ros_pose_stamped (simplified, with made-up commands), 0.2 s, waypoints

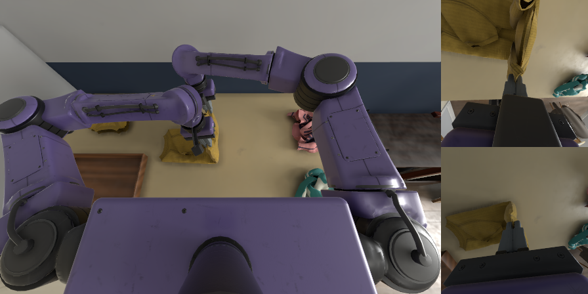R 492 48 1000, 0 -21 -98, 0 -98 21, 4. L 343 48 998, 0 -21 -98, 0 -98 21, 5. Base. Head 0 66. Camera 109 2 1479, 41 0 -91, 0 -100 0
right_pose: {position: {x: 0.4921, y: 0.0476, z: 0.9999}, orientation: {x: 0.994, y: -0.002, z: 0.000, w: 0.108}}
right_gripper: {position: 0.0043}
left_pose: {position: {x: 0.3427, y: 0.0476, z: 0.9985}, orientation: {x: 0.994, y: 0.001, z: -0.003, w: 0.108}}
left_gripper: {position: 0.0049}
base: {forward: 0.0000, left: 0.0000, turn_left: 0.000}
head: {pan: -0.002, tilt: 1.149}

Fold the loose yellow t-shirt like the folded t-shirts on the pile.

right_pose: {position: {x: 0.4929, y: 0.0500, z: 1.0007}, orientation: {x: 0.994, y: -0.002, z: 0.002, w: 0.108}}
right_gripper: {position: 0.0000}
left_pose: {position: {x: 0.3433, y: 0.0498, z: 0.9988}, orientation: {x: 0.994, y: 0.001, z: -0.004, w: 0.108}}
left_gripper: {position: 0.0000}
